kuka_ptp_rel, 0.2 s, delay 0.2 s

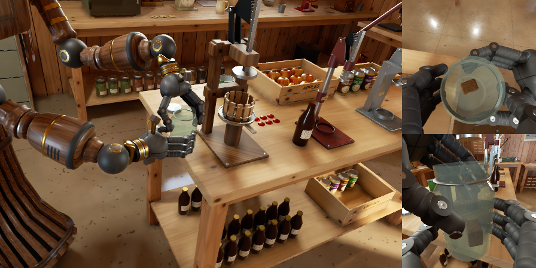R joints 33 -8 44 83 -58 -12, 715 59 157, 42 90 -12, 91 -42 3, 71, tips 0 -49 145, 23 40 146, 0 39 146, -23 39 146. L joints 29 -8 82 19 -76 53, 719 74 191, 52 -44 -73, -65 -76 0, 78, tips 0 51 144, 23 -39 147, 0 -44 146, -23 -42 147. Torso joints 915. Camera 963 -672 694, -21 80 -56, 94 31 10

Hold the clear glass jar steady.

R: PTP_REL {A1 0.18, A2 -0.06, A3 -0.37, A4 0.03, A5 0.04, A6 -0.15}
R: GRIP(56.7)
L: PTP_REL {A1 0.68, A2 0.79, A3 4.65, A4 0.10, A5 -5.96, A6 5.32}
L: GRIP(109.8)
L: SET_thumb({thumb_x 0.0, thumb_y 0.5, thumb_z 0.2})
L: SET_middle({middle_x 0.0, middle_y -0.9, middle_z 0.1})
